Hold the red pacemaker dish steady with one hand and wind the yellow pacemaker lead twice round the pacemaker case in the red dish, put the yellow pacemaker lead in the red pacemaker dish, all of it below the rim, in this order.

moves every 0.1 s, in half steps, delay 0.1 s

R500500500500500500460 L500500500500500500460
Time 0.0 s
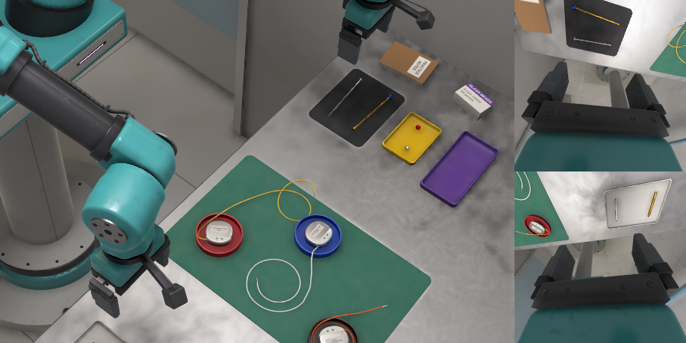C554 R470772405500600500440500420094 L564778535500600499440499420094

R505510510505502496460 L493504486500500500460
R513524528511502490460 L481508464500500500460
R523542546518504483460 L468518436500502500460
R533556562524506478460 L459526416500502500460
R538564570529508474460 L453534404502502501461
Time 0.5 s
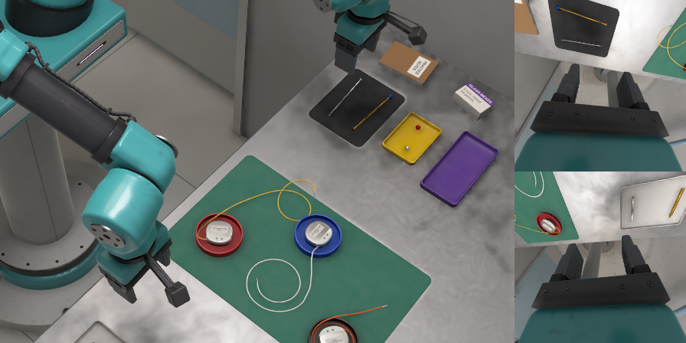C554 R475781415512598513438517423055 L557781522500600499439499420052

R537562572529508474460 L453536404
R537562572529508474460 L453540404
R537564575532508473463 L452542406500502500500
R538564573532508473500 L453546407
R536562569530508472500 L454550410
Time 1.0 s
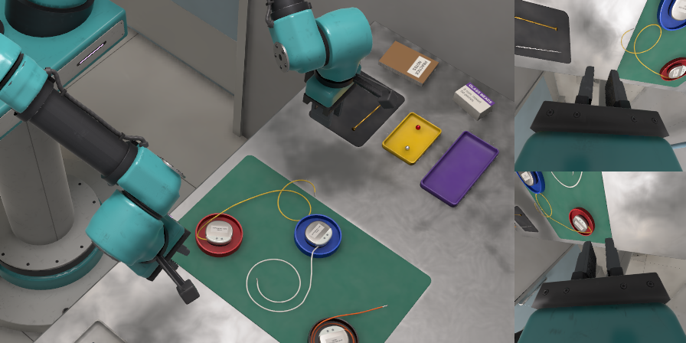C554 R485798435536586537442552437010 L544792496500600500438500421022

R532558564528508475500 L455554411500502500500
R529550557524506478500 L455558411
R523536546519504482500 L461556422
R517528533516504487500 L464552431
R510516518510502492500 L474538449498502499500
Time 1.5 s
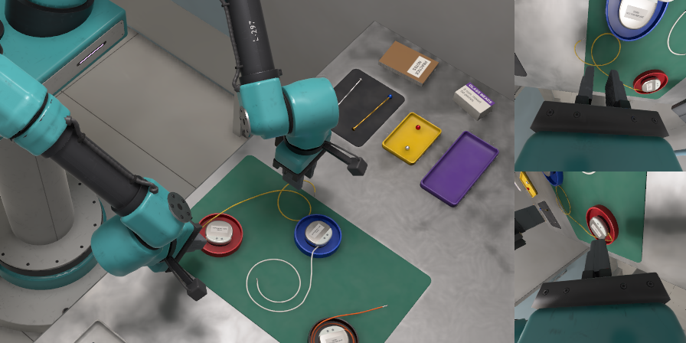C554 R493811449554568550450573454000 L532808473500600501438500422022

R505508508 L482530462
L491518477
L495508490
hold
hold
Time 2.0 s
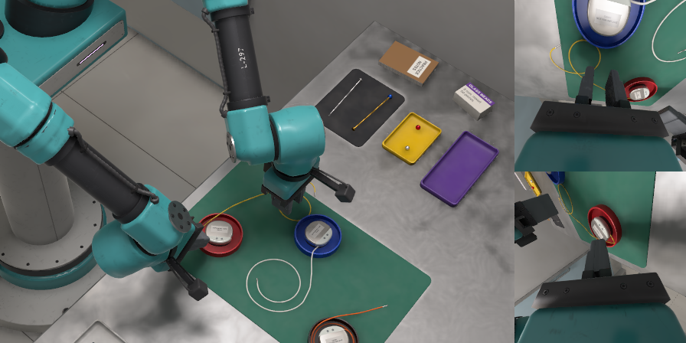C554 R493811450554567551451574454000 L530811468500600500437500422022

R500502500 L501504503500500500497
R500518500 L498522506
R501536498 L496540509499502502500
R501540498 L497544508
R501534498498500499500 L498538503500502500500
